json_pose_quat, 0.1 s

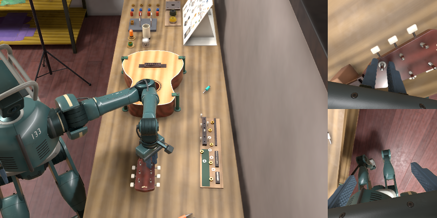R 324 -140 1132, 0 0 -100, 0 -100 0, 110. L 327 422 901, 0 1 -100, 28 -96 -1, 20. Base. Camera 1218 15 2132, -64 34 -69, 48 88 -2
{"right": {"position": [0.324, -0.140, 1.132], "rotation": [0.001, -1.000, 0.000, 0.000], "gripper": 0.110}, "left": {"position": [0.327, 0.422, 0.901], "rotation": [0.005, -0.990, -0.144, 0.000], "gripper": 0.020}, "base": [0.000, 0.000, 0.000]}

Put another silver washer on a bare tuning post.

{"left": {"position": [0.328, 0.423, 0.914], "rotation": [0.005, -0.990, -0.144, -0.001]}}
